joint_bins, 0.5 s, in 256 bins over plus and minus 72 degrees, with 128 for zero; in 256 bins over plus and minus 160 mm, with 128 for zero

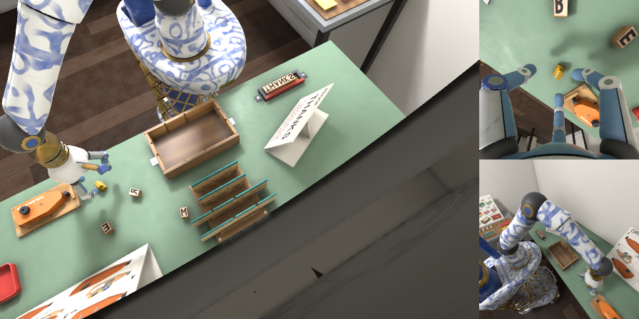R joints 44 39 -24 95 20 50 1, 299 -440 58, 1 -1 -100, 23 -97 1, 59, tips 0 -48 147, 28 16 147, -28 16 146. Torso joints 467. Camera 737 -255 736, -34 21 -91, 59 81 -3

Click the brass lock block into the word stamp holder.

128 130 129 133 130 121 126 106 128 128 128 128 128 128 128 128 128 128
